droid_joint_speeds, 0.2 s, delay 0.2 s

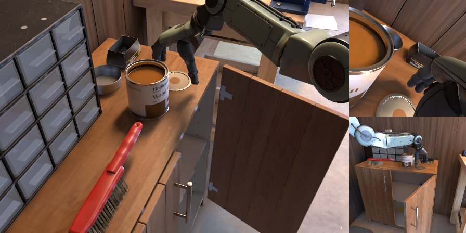R joints -49 36 55 19 -59 -32, 492 587 842, 0 0 -100, 24 97 0, 114, tips 20 -11 148, 27 122 150, 5 123 150, -16 123 145. Torso joints 692. Camera -252 304 1398, 69 26 -68, 36 -93 1

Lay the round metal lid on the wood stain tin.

[0.00, 0.06, -0.24, 0.04, 0.17, -0.07, 0.07, 0.000, 0.000, 0.000, 0.000, -0.008, -0.001, 0.000, -0.011, 0.003, 0.000, 0.000, 0.000, 0.000]
